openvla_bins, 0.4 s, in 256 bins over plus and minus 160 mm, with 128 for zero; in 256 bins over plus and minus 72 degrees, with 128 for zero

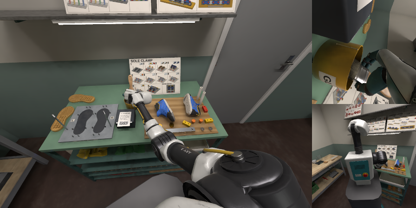R -187 -71 873, -8 -28 96, -100 4 -7, 45, tips 15 16 124, 24 76 125, 7 76 126, -10 43 56, -22 41 51. Base. Head -30 45. Camera 670, 0 -70 -71

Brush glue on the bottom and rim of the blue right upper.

128 104 104 128 128 128 79 129 128 128 129 129 129 128 128 128 128 128 128 128 128 128 128 128 128 128 128
